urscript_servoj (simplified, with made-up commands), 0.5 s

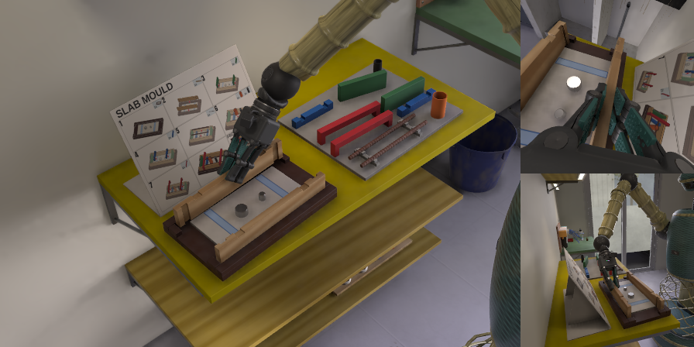R joints 136 0 24 98 51 -32 71, 774 150 79, 10 70 -71, 99 -14 0, 15. Torso joints 404. Base. Camera -64 958 1141, 50 -54 -68, -77 -63 -7
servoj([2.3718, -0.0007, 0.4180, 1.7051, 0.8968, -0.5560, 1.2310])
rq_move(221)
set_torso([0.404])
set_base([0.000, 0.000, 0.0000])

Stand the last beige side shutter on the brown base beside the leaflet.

servoj([2.3556, -0.0055, 0.4190, 1.6901, 0.8964, -0.5544, 1.2286])
rq_move(255)
set_base([0.000, 0.000, -0.0001])
